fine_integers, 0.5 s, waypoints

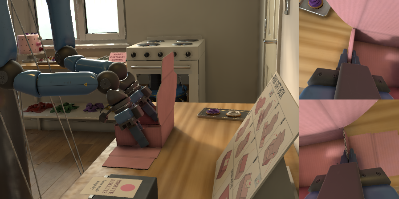R 516 -157 20, 49 0 -87, 0 -100 0, 7. L 509 66 38, 64 3 -77, 0 -100 -4, 15. Base. Camera 806 -1195 435, -24 94 -25, 97 24 -4
51597,-15684,2015,30382,47,7987,658,50868,6647,3812,-29174,211,-10593,1543,0,0,0

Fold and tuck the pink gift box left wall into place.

51609,-15634,597,30348,12,7977,11,51091,6642,1321,-29002,196,-10451,999,-4,-13,-6
